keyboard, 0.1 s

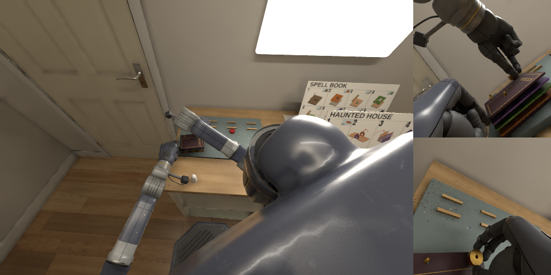R -38 554 463, 0 100 0, 42 0 91, 15, tips 12 31 123, 25 66 126, 5 57 124, -10 43 56, -22 42 51. L -139 575 384, 10 74 66, -11 67 -74, 0, tips 21 -44 80, 17 -47 124, 6 -43 74, -10 -40 66, -22 -39 60. Base. Head -41 52. Camera 627, 0 79 62, 100 0 0

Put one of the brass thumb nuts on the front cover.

R> z23 thumb 0 -2 0 index -1 1 -1 middle 1 3 0 ring 0 1 0 little 1 -1 4
